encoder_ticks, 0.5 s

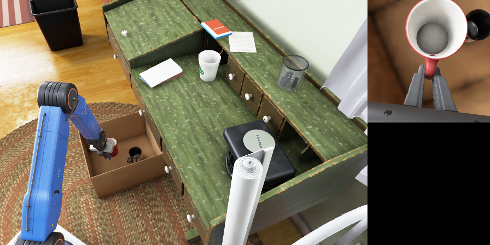R joints -25 49 116 2 3 0, 891 226 217, 19 9 -98, 40 -92 -1, 15. Camera 236 -695 1732, 57 33 -75, 52 -86 2
1759,2608,3368,2068,2079,2049,15

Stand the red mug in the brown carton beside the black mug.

1745,2720,3327,2250,2001,1963,0
